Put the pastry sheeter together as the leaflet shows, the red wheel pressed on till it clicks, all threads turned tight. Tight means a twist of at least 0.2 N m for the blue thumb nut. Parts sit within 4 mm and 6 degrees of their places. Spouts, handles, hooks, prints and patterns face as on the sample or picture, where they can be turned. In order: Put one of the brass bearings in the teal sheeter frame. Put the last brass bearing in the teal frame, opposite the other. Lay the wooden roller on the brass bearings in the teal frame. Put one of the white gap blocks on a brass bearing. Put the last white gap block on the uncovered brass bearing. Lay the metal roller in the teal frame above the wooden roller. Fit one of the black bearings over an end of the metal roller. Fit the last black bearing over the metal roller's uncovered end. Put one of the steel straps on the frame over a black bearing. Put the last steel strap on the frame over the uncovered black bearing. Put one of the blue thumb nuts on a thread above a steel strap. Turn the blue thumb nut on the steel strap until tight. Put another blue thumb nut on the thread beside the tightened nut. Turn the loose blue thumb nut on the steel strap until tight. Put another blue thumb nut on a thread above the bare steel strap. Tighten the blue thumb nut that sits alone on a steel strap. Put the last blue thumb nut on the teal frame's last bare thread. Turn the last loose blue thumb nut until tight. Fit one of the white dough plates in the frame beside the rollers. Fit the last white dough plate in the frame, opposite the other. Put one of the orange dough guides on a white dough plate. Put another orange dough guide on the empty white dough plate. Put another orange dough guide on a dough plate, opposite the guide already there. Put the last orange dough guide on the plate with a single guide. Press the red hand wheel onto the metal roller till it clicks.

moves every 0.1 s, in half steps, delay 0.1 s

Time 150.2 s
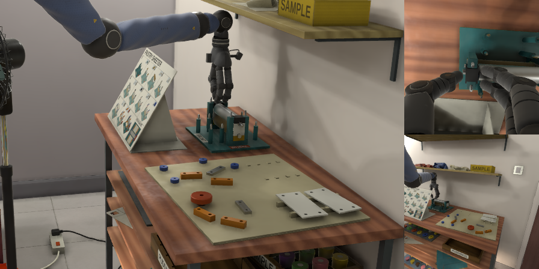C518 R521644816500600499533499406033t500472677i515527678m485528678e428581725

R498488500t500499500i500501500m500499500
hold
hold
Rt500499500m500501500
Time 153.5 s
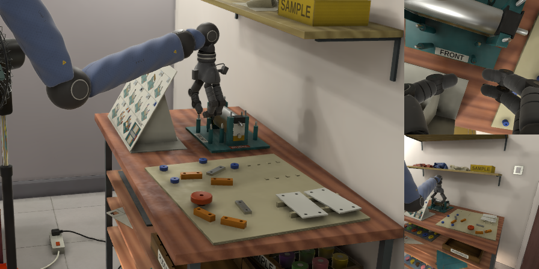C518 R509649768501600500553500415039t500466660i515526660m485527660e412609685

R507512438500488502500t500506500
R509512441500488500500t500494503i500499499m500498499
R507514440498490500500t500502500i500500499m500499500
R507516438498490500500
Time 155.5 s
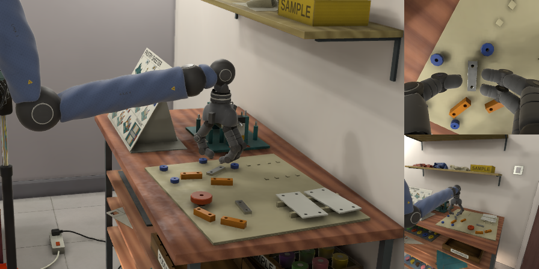C518 R519667708500600500581500441031t500473659i515526660m485526660e397618663

R499500492
R498498496
hold
hold
R494504497
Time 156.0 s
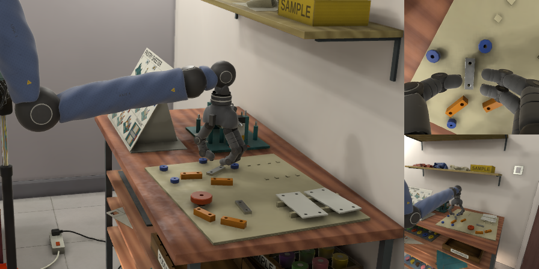C518 R519667707500600500581500442031t500473659i515526660m485526660e397618663

R490512497
R492518497
R496520498500498498500
R498520500
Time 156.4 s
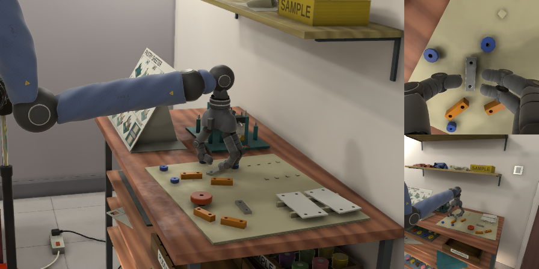C518 R518671706500600500581500442031t500473659i515526660m485526660e395619662

R498516500500500500500
R498508500
hold
hold
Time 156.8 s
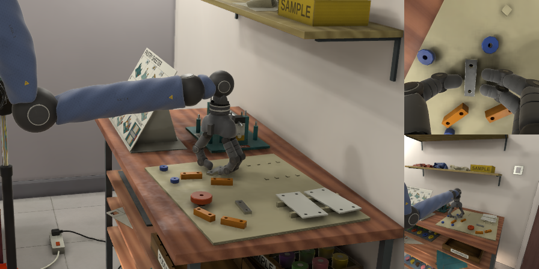C518 R518674706500600500582500442031t500473659i515526660m485526660e395619663

Rt500504500i500496500m500496500
Rm500495500
Rt500504500i500496500
Rt500503500i500496500m500495500
Rt500503500i500496501m500495500
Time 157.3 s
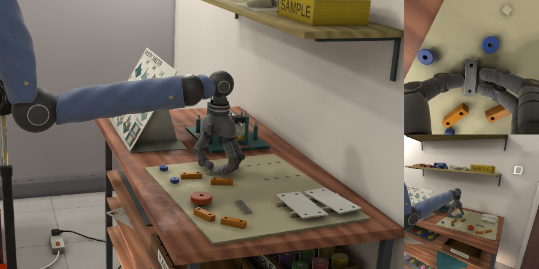C518 R518674706500600500582500442023t500477659i515522660m485521660e395619663

Rt500503500i500496501m500495500
Rt500504500i500495500m500495500
Rt500504500i500495500m500495500
Rt500499500i500495500m500500501
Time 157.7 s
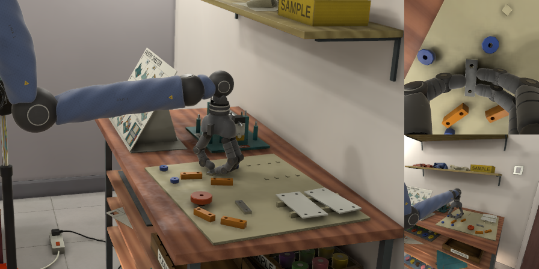C518 R518674706500600500582500442014t500480659i515517660m485516660e395619663

Rt500500499i500499500m500499500
Rt500503497i500498498m500498498
hold
Rt500504499i500498499m500497499
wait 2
R498486500
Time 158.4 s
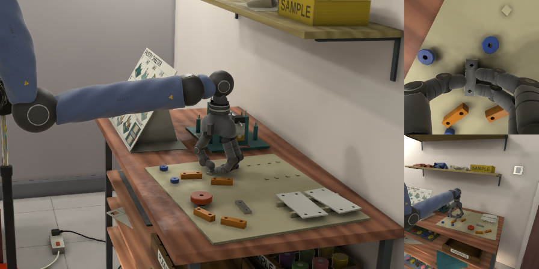C518 R518674706500600500582500442013t500480659i515516660m485515660e395619663

R498474502
R500468514500504500500t500504498i500497499m500496498
R501464530500508500500
R502458555500514500500t500505497i500496498m500495498
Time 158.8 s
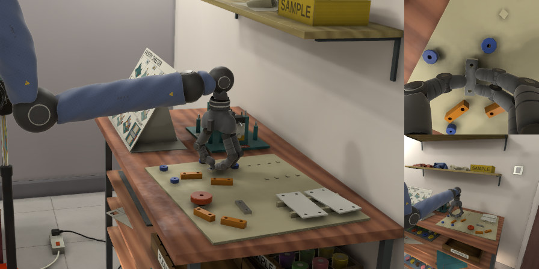C518 R518670707500600500581500441013t500480659i515515660m485515661e396618663

R504452573500520500500
R509448585500524500500t500506497i500495498
R516444592500526500500t500507496m500494497
R519448597502526500500i500494497
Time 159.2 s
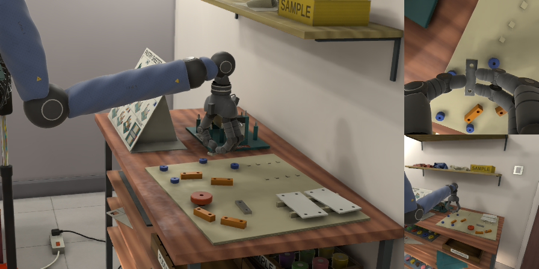C518 R520661722500600500572500431013t500480659i515515660m485515661e403616667

R523452597502528500500
R523456597502528500500
R522456597500528498500
R521460587500524498500
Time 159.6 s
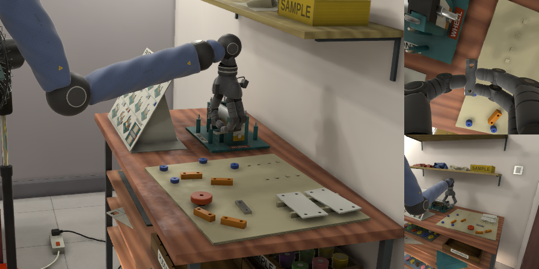C518 R525652743499600500556500417013t500480659i515515660m485515661e415609677

R518466572502520500500
R512472558502516500500
R509476545502514498500
R506480535500510498500
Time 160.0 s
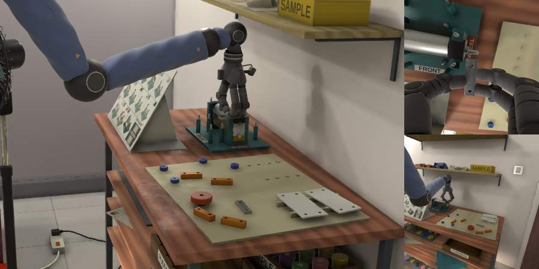C518 R529645759499600500543500410013t500480659i515515660m485515661e424602687

R507484529500508500500
R505484527502508500500
R504486523502506498500
R500490514500504498500
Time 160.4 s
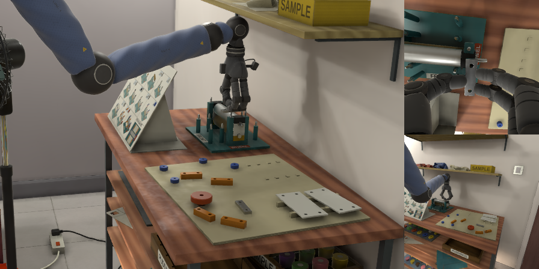C518 R531642766499600500536500407013t500480659i515515660m485515661e428599692

hold
hold
hold
R508496503
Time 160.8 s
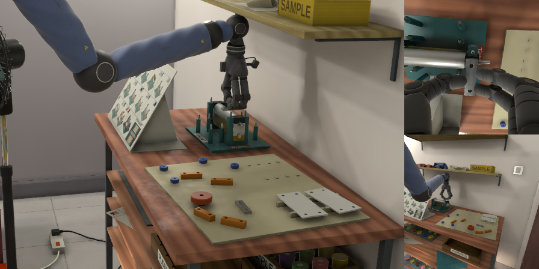C518 R532642768500600500534500406013t500480659i515515660m485515661e429598693

R517498506500502500500
R520498504
R516500502
R508502501
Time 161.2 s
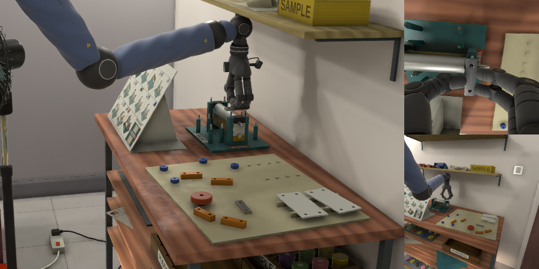C518 R535642769500600500533500406013t500480659i515515660m485515661e430596695

R502504500
R498508500
R498510500
R498510500
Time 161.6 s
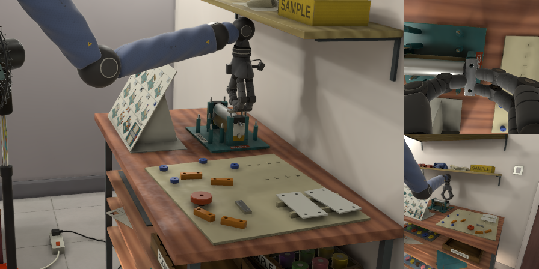C518 R536644770500600500534500406013t500480659i515515660m485515661e431595696

R498508500
R496508500
R496508498
R496504498
